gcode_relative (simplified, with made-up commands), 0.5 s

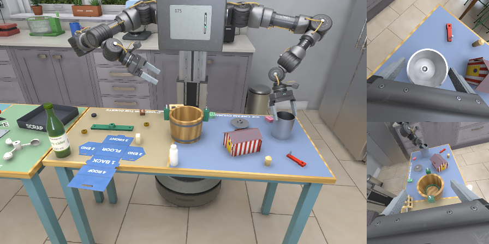R 471 -116 325, -11 83 -55, 99 13 -2, 110. L 379 503 116, 47 27 -84, 49 -87 0, 110. Base. Camera 1457 124 702, -85 -10 -52, -12 99 1

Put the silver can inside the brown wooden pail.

T2 G91 G1 X0.3 Y0.0 Z-0.3 A0.0 B0.0 C0.0 S84.4
